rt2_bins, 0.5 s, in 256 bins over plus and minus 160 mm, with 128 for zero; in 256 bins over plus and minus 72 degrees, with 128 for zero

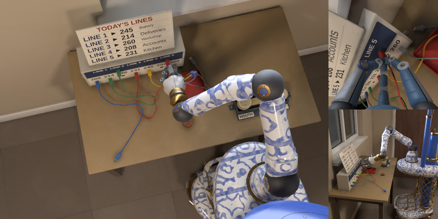R 580 258 129, 86 -1 -50, -50 0 -86, 0, tips 0 -2 146, 4 7 148, -8 6 148. Base. Camera 76 387 1510, 24 -5 -97, -23 -97 -1

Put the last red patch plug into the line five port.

0 131 128 128 128 128 128 183 128 128 128 128 128 128 128 128 128 128 128 128
